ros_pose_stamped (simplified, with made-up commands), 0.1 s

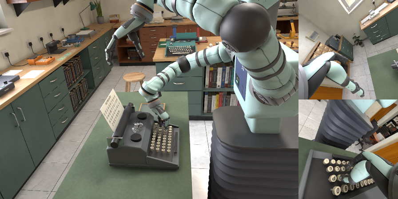R 399 -84 83, 7 -5 -100, -76 65 -9, 11, tips 13 22 105, 13 55 105, 5 36 62. L 466 241 545, 0 0 -100, -87 -50 0, 81, tips 13 10 103, 18 -89 104, 3 -90 105. Base. Camera 306 888 746, 14 -88 -46, -99 -12 -7
right_pose: {position: {x: 0.3994, y: -0.0836, z: 0.0835}, orientation: {x: -0.418, y: 0.907, z: -0.038, w: 0.021}}
right_gripper: {position: 0.0110}
right_thumb: {thumb_x: 0.0127, thumb_y: 0.0219, thumb_z: 0.1046}
right_index: {index_x: 0.0128, index_y: 0.0547, index_z: 0.1052}
right_middle: {middle_x: 0.0052, middle_y: 0.0364, middle_z: 0.0621}
left_pose: {position: {x: 0.4660, y: 0.2405, z: 0.5450}, orientation: {x: 0.866, y: -0.499, z: 0.000, w: 0.001}}
left_gripper: {position: 0.0806}
left_thumb: {thumb_x: 0.0127, thumb_y: 0.0103, thumb_z: 0.1033}
left_index: {index_x: 0.0178, index_y: -0.0890, index_z: 0.1043}
left_middle: {middle_x: 0.0034, middle_y: -0.0895, middle_z: 0.1052}
base: {forward: 0.0000, left: 0.0000, turn_left: 0.000}

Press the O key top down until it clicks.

right_pose: {position: {x: 0.3999, y: -0.0843, z: 0.0714}, orientation: {x: -0.419, y: 0.907, z: -0.031, w: 0.015}}
right_gripper: {position: 0.0078}
right_thumb: {thumb_x: 0.0124, thumb_y: 0.0251, thumb_z: 0.1038}
right_index: {index_x: 0.0126, index_y: 0.0553, index_z: 0.1052}
right_middle: {middle_x: 0.0048, middle_y: 0.0362, middle_z: 0.0617}
left_pose: {position: {x: 0.4691, y: 0.2402, z: 0.5442}, orientation: {x: 0.866, y: -0.499, z: -0.001, w: 0.001}}
base: {forward: 0.0001, left: 0.0001, turn_left: 0.000}
